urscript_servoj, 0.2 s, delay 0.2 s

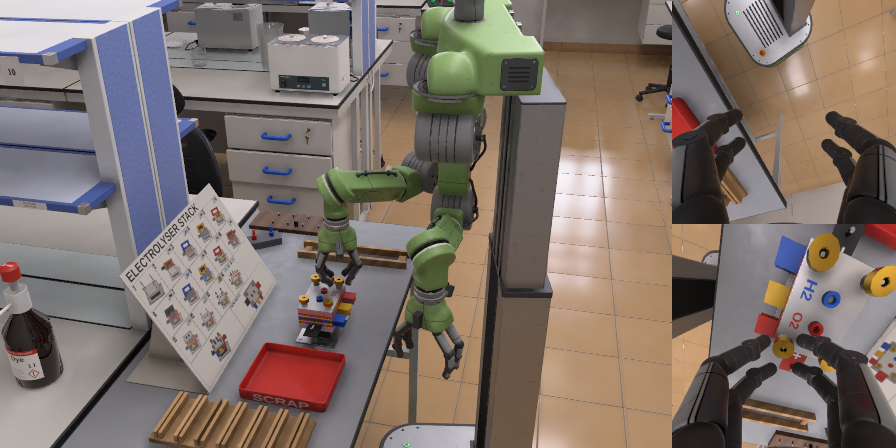R joints -46 -35 74 69 52 -141 90, 320 28 120, 1 -7 -100, 99 17 0, 28, tips 18 -22 147, 18 22 146, -18 17 146, -18 -17 145. L joints 78 -68 58 117 52 -137 -60, 113 347 131, 0 0 -100, -83 56 0, 93, tips 18 54 147, 18 -54 147, -18 -55 146, -18 55 147. Torso joints 825. Base. Camera 180 1517 1076, 8 -88 -48, -100 -8 -4
servoj([-0.7962, -0.6147, 1.2869, 1.2030, 0.9027, -2.4672, 1.5657]) # right
rq_move(199) # right
set_thumb([0.018, -0.022, 0.147]) # right
set_index([0.018, 0.022, 0.146]) # right
set_middle([-0.018, 0.017, 0.146]) # right
set_ring([-0.018, -0.017, 0.145]) # right
servoj([1.3568, -1.1794, 1.0083, 2.0473, 0.9095, -2.3997, -1.0385]) # left
rq_move(68) # left
set_thumb([0.018, 0.054, 0.147]) # left
set_index([0.018, -0.054, 0.147]) # left
set_middle([-0.018, -0.055, 0.146]) # left
set_ring([-0.018, 0.055, 0.147]) # left
set_torso([0.825])
set_base([0.000, 0.000, 0.0000])

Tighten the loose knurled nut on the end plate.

servoj([-0.7989, -0.5213, 1.0771, 1.3939, 0.9161, -2.4989, 0.6082]) # right
rq_move(202) # right
set_thumb([0.018, -0.021, 0.147]) # right
set_index([0.018, 0.021, 0.146]) # right
set_middle([-0.018, 0.020, 0.146]) # right
set_ring([-0.018, -0.021, 0.146]) # right
servoj([1.3564, -1.1778, 1.0044, 2.0482, 0.9060, -2.3946, -1.0416]) # left
rq_move(67) # left
set_index([0.018, -0.055, 0.147]) # left
set_ring([-0.018, 0.055, 0.146]) # left
set_base([0.000, 0.000, 0.0002])
